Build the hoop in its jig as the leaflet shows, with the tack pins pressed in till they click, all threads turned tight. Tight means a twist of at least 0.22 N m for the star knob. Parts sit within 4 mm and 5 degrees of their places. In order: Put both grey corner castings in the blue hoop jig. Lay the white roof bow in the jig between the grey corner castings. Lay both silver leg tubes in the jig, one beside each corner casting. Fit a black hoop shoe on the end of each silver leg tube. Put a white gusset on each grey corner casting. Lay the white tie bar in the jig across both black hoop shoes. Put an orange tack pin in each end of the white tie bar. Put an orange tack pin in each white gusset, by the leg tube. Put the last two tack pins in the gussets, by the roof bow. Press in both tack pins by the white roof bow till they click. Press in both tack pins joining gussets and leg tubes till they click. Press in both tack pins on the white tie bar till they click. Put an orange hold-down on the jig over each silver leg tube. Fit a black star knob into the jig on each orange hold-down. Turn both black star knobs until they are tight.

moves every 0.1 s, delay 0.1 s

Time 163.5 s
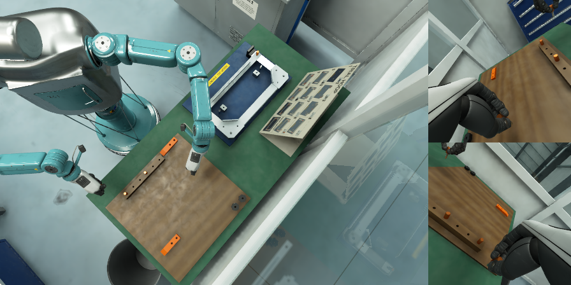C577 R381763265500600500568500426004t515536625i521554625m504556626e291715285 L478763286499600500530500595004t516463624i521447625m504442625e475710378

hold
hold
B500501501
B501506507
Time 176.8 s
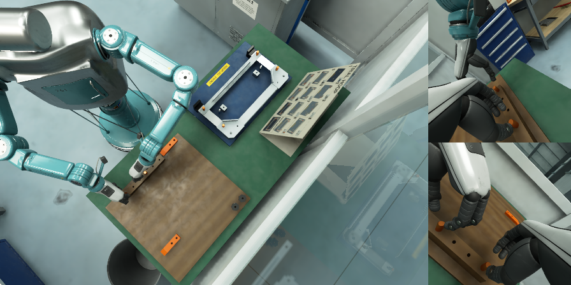C577 R400776257500600500574500433024t515527624i521567625m504566626e312721295 L420776280500600500567500574025t515473624i521433625m504433625e472716358

hold
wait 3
R501501500 L502500500
hold
R501500500
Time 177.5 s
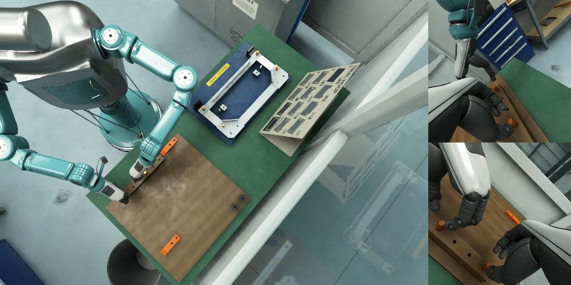C577 R400776257500600500574500433024t515527624i521567625m504566626e312722295 L420776280500600500567500574025t515473624i521433625m504433625e472716359

hold
hold
R499504500 L499504500500500499500
R499509501499500500500 L498509500
R499515501 L498515500
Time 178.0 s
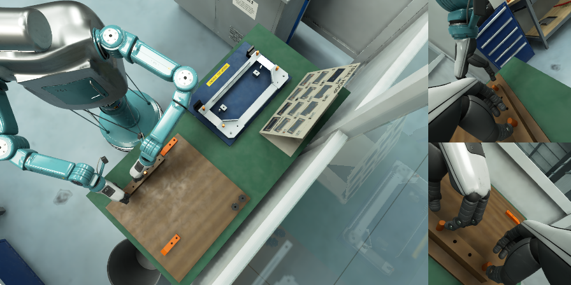C577 R400777257500600500574500433024t515527624i521567625m504566626e313722296 L420777280500600500567500574025t515473624i521433625m504433625e472716358

R499519500 L500519500
R500516500 L500517500
R500511500 L500511500
L500505500
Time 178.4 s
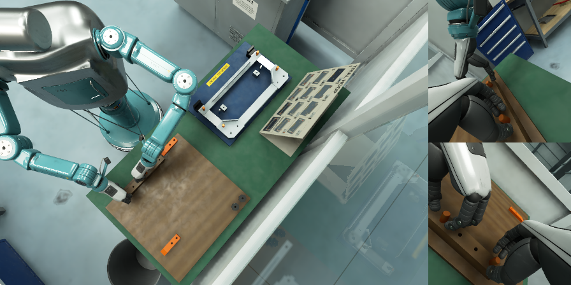C577 R400784257500600499574500433024t515527624i521567625m504566626e313726297 L420784280500600500567500574025t515473624i521433625m504433625e471719358

R500502500
hold
Rt500502500i500497500m500497500 Lt500498500i500502500m501503500
Rt500504500i500495500m500495500 Lt500496500i500504500m501505500
Ri500495500m500495500 Li500504500m500505500
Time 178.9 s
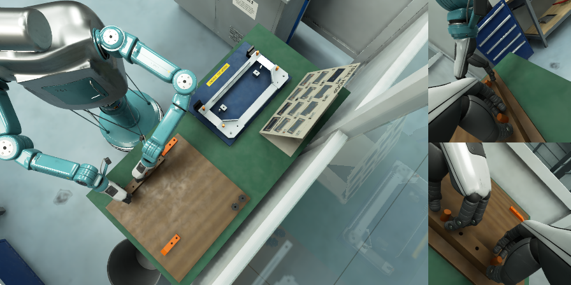C577 R400785257500600499574500433022t515528624i521566625m504565626e313727297 L420785280501600500567500574023t515472624i521434625m504435625e471720358

Rt500504500i500495500m500494500 Lt500496500i500504500m500505500
Rt500503500i500495500m500494500 Li500505500m500505500
Rt500503501i500495500m500494500 Lt500497500m500505500
Rt500503501i500495500m500494500 Lt500497500i500505500m500505500
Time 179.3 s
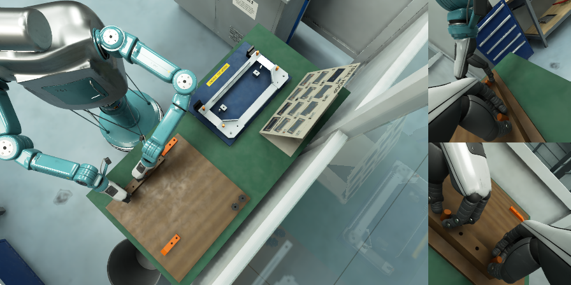C577 R400785257500600499574500433011t515533624i521559626m504558626e313727297 L420785280501600500567500574012t515468624i521440625m504441626e471720358

Rt500504500i500494500m500499499 Lt500497500i500505500m500506500
Rt500501500i500494500 Lt500497500i500505500m500501499
Rt500504499i500499499m500497499 Lt500501500i500505500m500500499
Rt500507498i499498498m500495499 Lt500499500i500503500m500502499
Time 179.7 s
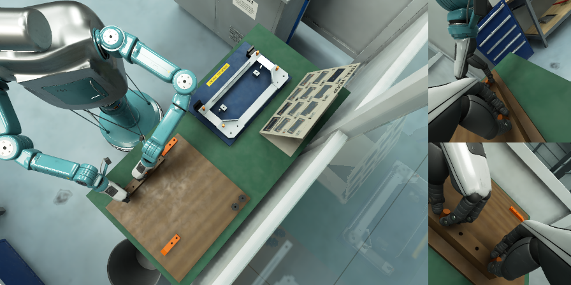C577 R400785257500600499574500433007t515534625i522554626m504557625e313727297 L420785280500600500567500574007t515466624i521445626m504444626e471720358

Lt500495499i499502499m500505499
R500499500 L500499500m500504499
R500494500 L500494500
R500487500 L501485500i500502499
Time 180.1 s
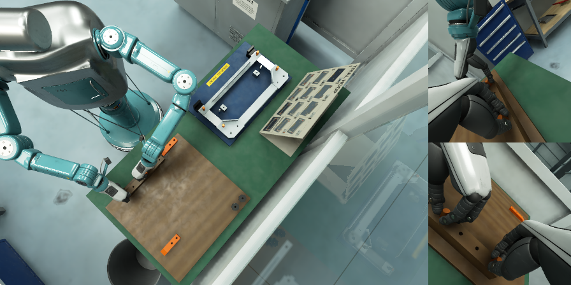C577 R400785257500600499574500433005t515535625i521555625m504556626e313727297 L420785280501600500567500574006t515466624i521445626m504445626e471720358

R498476499500501499500 L504471499500499500500
R496466498500502499500e493480493 L510461498500497500500e505481505
R491461494500505500500 L523459496500494500500
R489463492500506501500 L536465493500491500500
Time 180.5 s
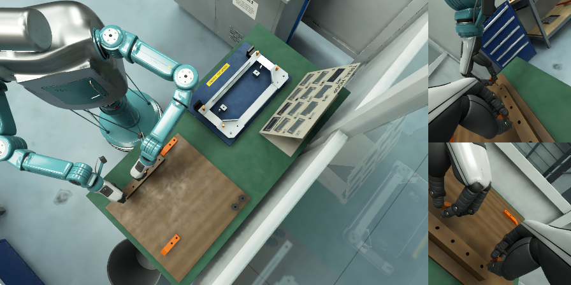C577 R398773256501600499573499431005t515535625i521555625m504556626e311722295 L423771280501600499565500576006t515466624i521446625m504445626e473715359

R491473494500504501500 L547478491501488500500
R496484497500502500500 L553489490501486500500
R499493499 L555496489500485500500
L556499490500485500500
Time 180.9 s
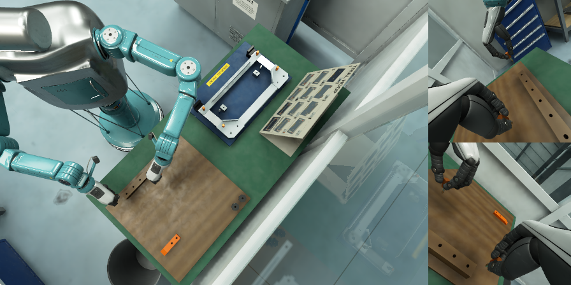C577 R395763254501600499569499427005t515535625i521554625m504556626e308715293 L443763276500600500550500587005t515466624i521446625m504445626e475711364

L553500490500486500500t500495498e501497502
R500500500 L547500491500488499500t500494498i500503499
L534500493499491499500
L521500496500494499500
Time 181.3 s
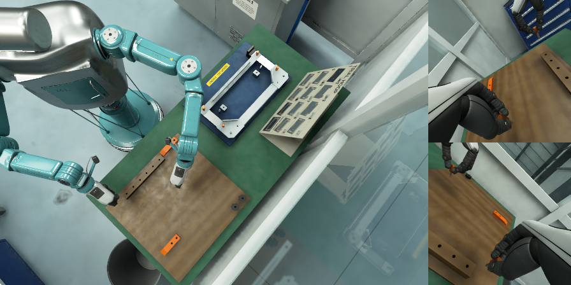C577 R395763254500600499569499427005t515535625i521554625m504556626e308715293 L465763272500600501532499595005t515465624i521446625m504445626e476710365

L510500498
hold
hold
hold
B500503503
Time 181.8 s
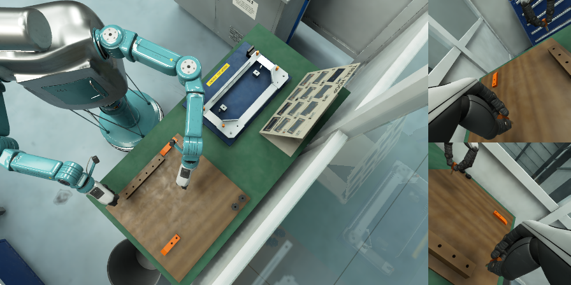C577 R395763254500600499569499427005t515535625i521554625m504556626e308715293 L469763271500600501529499596005t515465624i521446625m504445626e476711365

B501510512
Rt499505499m500495498 B502520526
B502530539
B502538550
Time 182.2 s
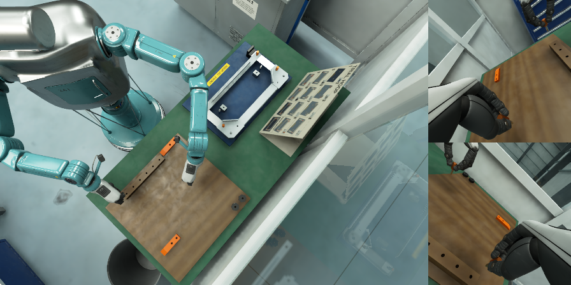C577 R405763257501600499572499430005t515535625i521554625m504556626e317715292 L477763277501600501525499597005t515465624i521446625m504445626e481711371

B502545559
B502551565
B502555570
B501556573
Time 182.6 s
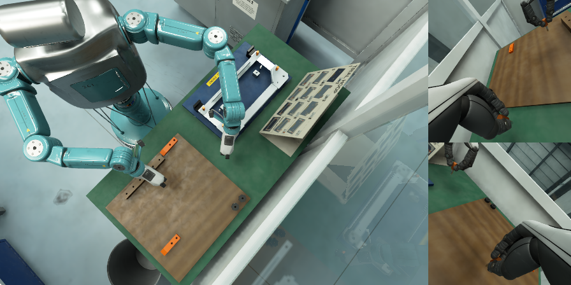C577 R448763274501600499583499444005t515535625i521554625m504555626e355715294 L516763307501600501507499600005t515465624i521446625m504445626e503711400

B501555572
B501553569
Rt498506498i500499500 B502549564
B502543556
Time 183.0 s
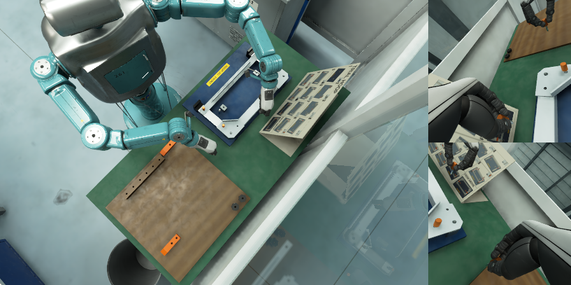C577 R497763307500600499593499464005t515535625i521554625m504555626e402715305 L556763354500600501485499599005t515465624i521446625m504445626e522711442

B502535546
B501526535
B501517523
B501507509
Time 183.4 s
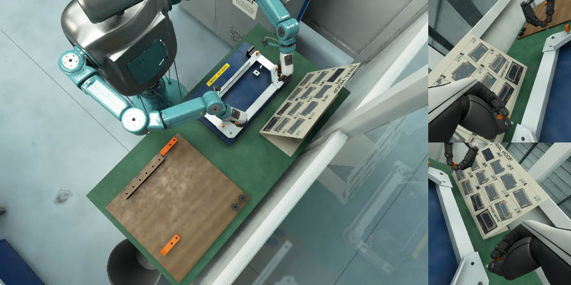C577 R525763335500600499598499478005t515535625i521555625m504556626e431715319 L576763390500600501471499596005t515465624i521446625m504445626e530711471

hold
hold
hold
hold
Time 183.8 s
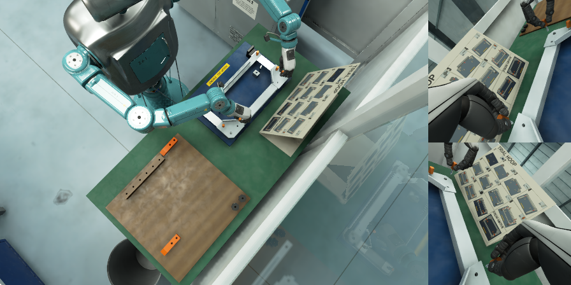C577 R527763337501600500598499479005t515535625i521554625m504556626e434715320 L577763393500600501469499595005t515465624i521446625m504445626e530711474

hold
hold
R498505497 L498504497
R496510495501501501500 L497511494499500500500
